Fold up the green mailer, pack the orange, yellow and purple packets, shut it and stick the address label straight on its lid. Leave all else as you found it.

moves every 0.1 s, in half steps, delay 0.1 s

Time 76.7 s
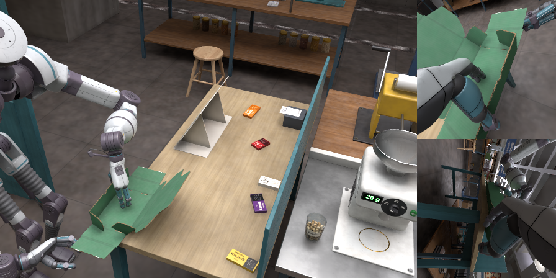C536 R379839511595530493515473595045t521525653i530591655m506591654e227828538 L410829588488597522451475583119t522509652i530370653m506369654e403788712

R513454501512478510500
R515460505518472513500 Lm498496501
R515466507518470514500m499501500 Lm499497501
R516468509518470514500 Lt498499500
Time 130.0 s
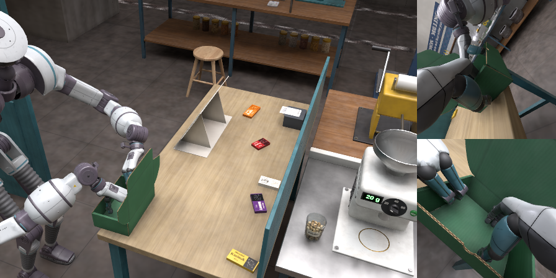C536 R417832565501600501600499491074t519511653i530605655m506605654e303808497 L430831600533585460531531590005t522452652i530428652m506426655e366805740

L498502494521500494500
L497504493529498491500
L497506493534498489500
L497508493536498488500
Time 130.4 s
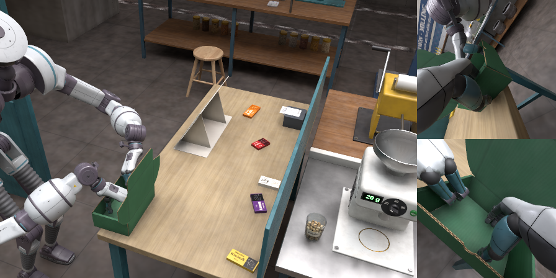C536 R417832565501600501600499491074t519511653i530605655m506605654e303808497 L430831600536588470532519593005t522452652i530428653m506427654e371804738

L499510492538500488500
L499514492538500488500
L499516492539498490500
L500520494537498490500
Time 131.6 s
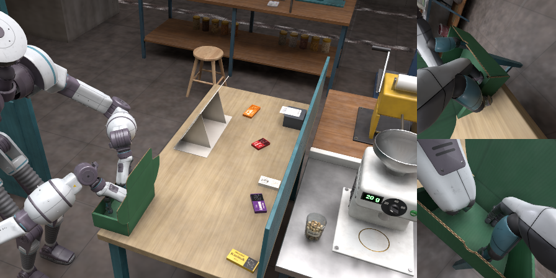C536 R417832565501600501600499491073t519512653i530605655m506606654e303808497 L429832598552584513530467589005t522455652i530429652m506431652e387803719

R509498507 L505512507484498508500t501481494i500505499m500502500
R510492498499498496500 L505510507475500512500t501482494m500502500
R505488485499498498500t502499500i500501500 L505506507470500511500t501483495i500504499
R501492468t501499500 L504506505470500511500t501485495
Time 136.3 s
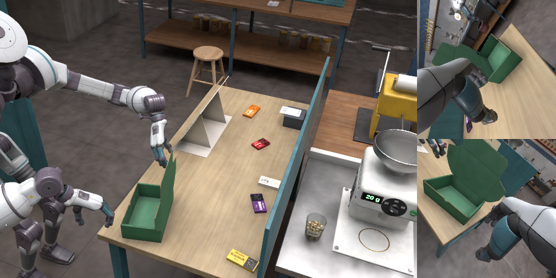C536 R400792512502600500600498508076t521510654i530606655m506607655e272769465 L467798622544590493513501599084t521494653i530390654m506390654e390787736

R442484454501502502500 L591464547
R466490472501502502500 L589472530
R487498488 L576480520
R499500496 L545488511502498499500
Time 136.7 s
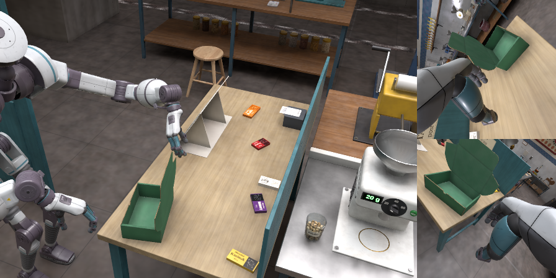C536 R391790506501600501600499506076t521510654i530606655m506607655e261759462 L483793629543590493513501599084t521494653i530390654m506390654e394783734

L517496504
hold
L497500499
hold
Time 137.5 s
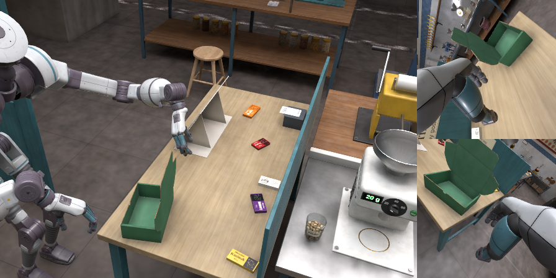C536 R391790506501600501600499506076t521510654i530606655m506607655e260759461 L487792630544590495512500599084t521494653i530390654m506390654e397782732

hold
hold
B501502500
B505507500
B510514500
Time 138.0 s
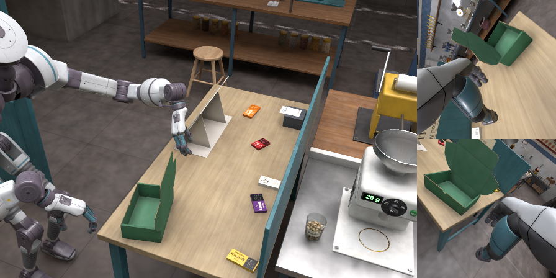C536 R392790506501600501600499506076t521510654i530606655m506607655e261759462 L487791630544590495512500599084t521494653i530390654m506390654e398782733

R505500502 B514522500
B518528500
B522532500
B524534500
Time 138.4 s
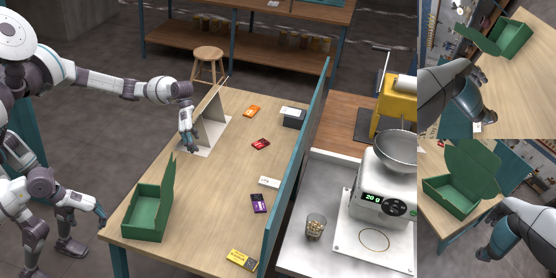C536 R403790514501600501600499506076t521510654i530606655m506607655e272759469 L498792638544590495512500599084t521494653i530390654m506390654e408782740

B523535500
B522534500
B520530500
B517525500
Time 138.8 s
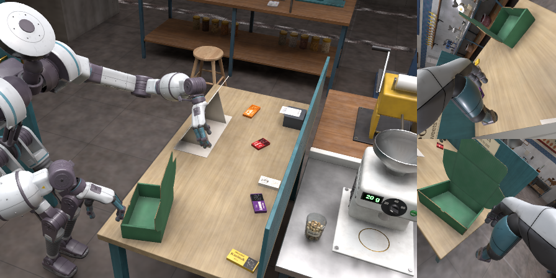C536 R415790523501600501600499506076t521510654i530606655m506607655e282759477 L510792647544590495512500599084t521494653i530390654m506390654e418782747

B513519500
B508511500
hold
B500501500
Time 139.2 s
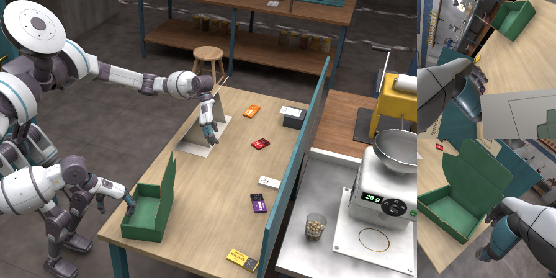C536 R423790528500600501600499506076t521510654i530606655m506607655e291759483 L518792652543590494512501599084t521494653i530390654m506390654e427782753

hold
B501502500
B503504500
B504505500
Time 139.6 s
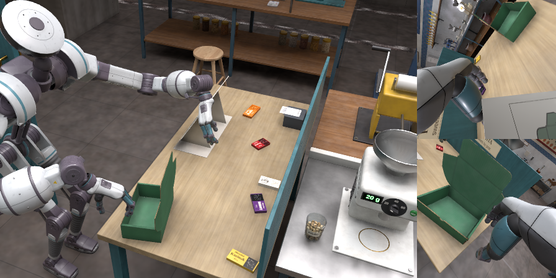C536 R422790527501600501600499506076t521510654i530606655m506607655e291759483 L517791651544590495512500599084t521494653i530390654m506390654e427782753

B504505500
B504506500
B504507500
B504507500
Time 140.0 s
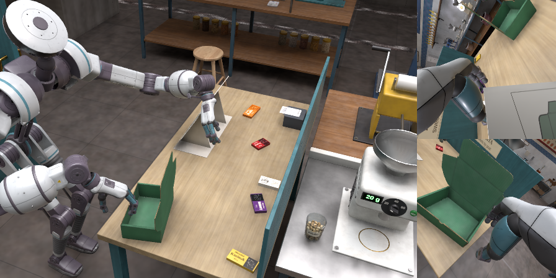C536 R425790529501600501600499506076t521510654i530606655m506607655e294759485 L520792653544590495512500599084t521494653i530390654m506390654e430782756

B505507500
B506508500
B506509500
B506509500
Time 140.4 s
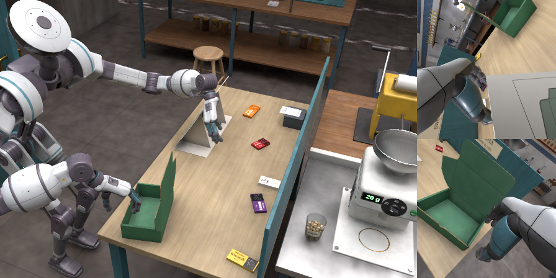C536 R428790531501600501600499506076t521510654i530606655m506607655e297759487 L523792655544590495512500599084t521494653i530390654m506390654e433782758

B506509500
B506509500
B506509500
B506509500
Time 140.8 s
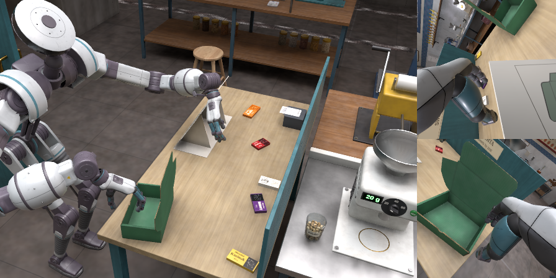C536 R431790534501600501600499506076t521510654i530606655m506607655e300759489 L527792658544590495512500599084t521494653i530390654m506390654e436782760

B506510500
B506510500
B506509500
B506508500
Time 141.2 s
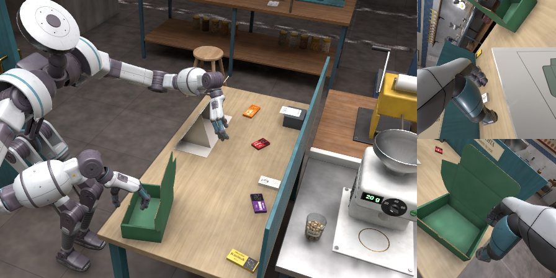C536 R435790537501600501600499506076t521510654i530606655m506607655e304759492 L530792661544590495512500599084t521494653i530390654m506390654e440782763

B506508500
B505507499
B504507500
B504506500
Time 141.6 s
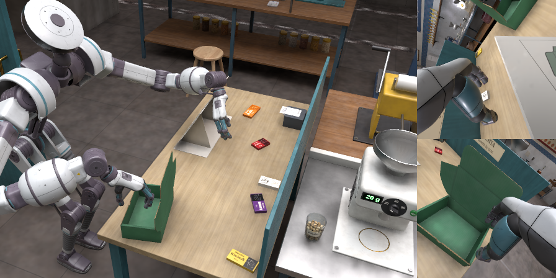C536 R438790539501600501600499506076t521510654i530606655m506607655e307759494 L534792662544590494512500599084t521494653i530390654m506390654e443782765

B504506500
B503505500
B502504500
B502502500
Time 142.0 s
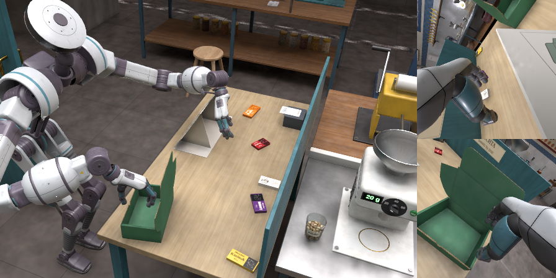C536 R440790540501600501600499506076t521510654i530606655m506607655e309759496 L536792664544590495512500599084t521494653i530390654m506390654e445782766

B502502500
hold
hold
hold
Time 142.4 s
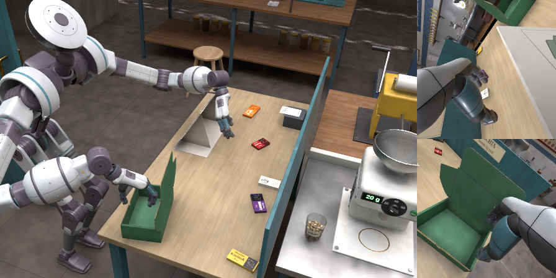C536 R441790541501600501600499506076t521510654i530606655m506607655e310759497 L536792665544590495512500599084t521494653i530390654m506390654e446782767

B501501500
B501502500
B502503500
B502504500
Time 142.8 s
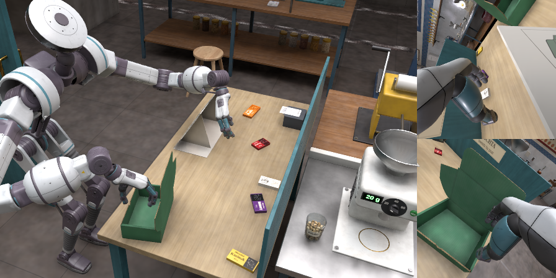C536 R442790541501600501600499506076t521510654i530606655m506607655e311759497 L537792665544590495512500599084t521494653i530390654m506390654e447782767

B503504500
B503504500
B503504500
B503505500
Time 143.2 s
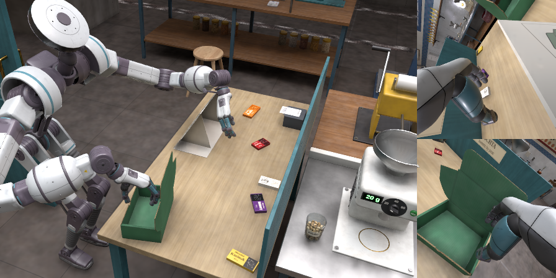C536 R443790542501600501600499506076t521510654i530606655m506607655e312759498 L539792666544590495512500599084t521494653i530390654m506390654e448782768

B503505500
B503504500
B502503500
B502503500
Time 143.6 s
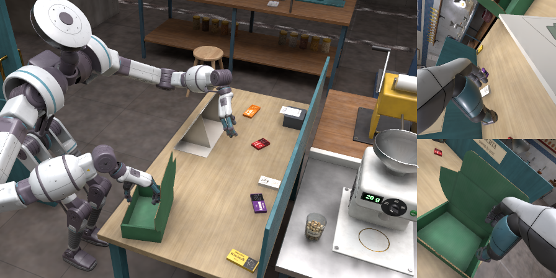C536 R445790544501600501600499506076t521510654i530606655m506607655e314759499 L540792668544590494512500599084t521494653i530390654m506390654e450782770

hold
B501502500
hold
hold
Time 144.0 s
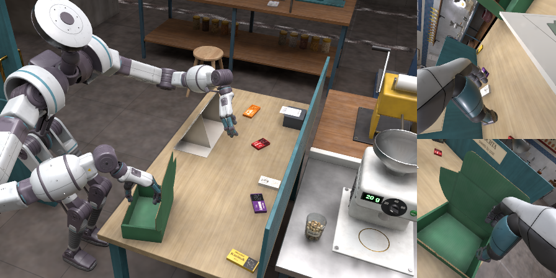C536 R446790544501600501600499506076t521510654i530606655m506607655e315759500 L541792668544590495512500599084t521494653i530390654m506390654e451782770

hold
hold
R490472497 L504502528499492503500
R483440494 L512506560496484506500
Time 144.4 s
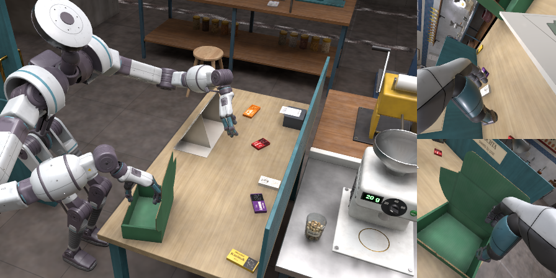C536 R446790544501600501600499506076t521510654i530606655m506607655e315759500 L541792668544590495512500599084t521494653i530390654m506390654e451782770

R476410492500502500500 L517506590495476508500
R472400494 L519506600494472511500
R473396491 L521506605493470511500
R475396490 L522508603493468511500
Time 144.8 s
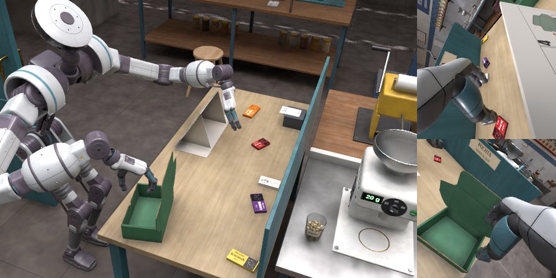C536 R441772543501600501600499505076t521510654i530606655m506607655e313751498 L544793687538593498494505600084t521494653i530390654m506390654e446780780

R476396488501502502500 L526506601493468511500
R476394488 L526504603494468513500
R477394490501502502500 L527504605494468513500
R475396490501502502500 L525504606494468513500
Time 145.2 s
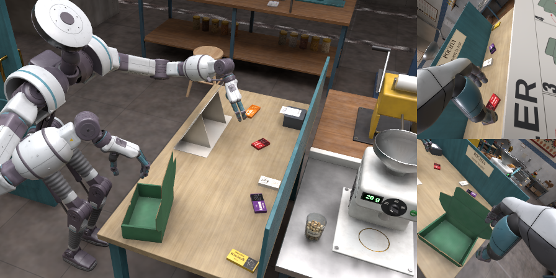C536 R435750540501600501600499504076t521510654i530606655m506607655e313744496 L549795709530596501471508595084t521494653i530390654m506390654e439777789

R475396490 L525504604494468511500
R475398490500502500500 L525506604495468510500
R480414493 L525508604495468510500
R485434493501502502500 L525510604493468511500
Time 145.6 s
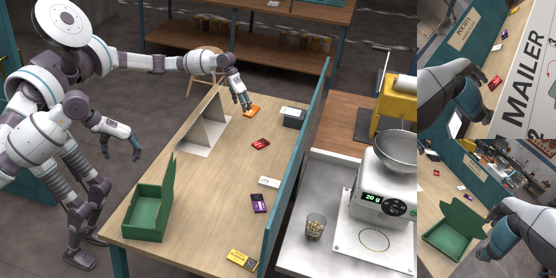C536 R430727538502600501600498503076t521510654i530606655m506607655e319739495 L555796733520598503447508584084t521494653i530390654m506390654e433772798

R492462495 L522514603494470511500
L522522603495470510500
L521526601495470510500
R502500499 L519532600495472510500
